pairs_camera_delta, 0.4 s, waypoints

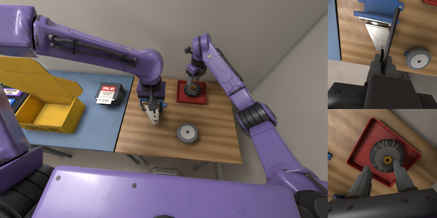R 157 -151 719, 0 50 87, 77 -55 32, 46. L -43 -18 549, -1 50 87, 100 8 -4, 12. Base. Head 5 60. Camera 659, 0 -50 -87

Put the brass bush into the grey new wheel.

R: position x=+12 y=+22 z=+50 rotation rx=+0.1 ry=+0.0 rz=+0.0 grip=-8 | L: position x=+0 y=+0 z=+0 grip=-12 | base forward=+0 left=+0 turn_left=+0.0
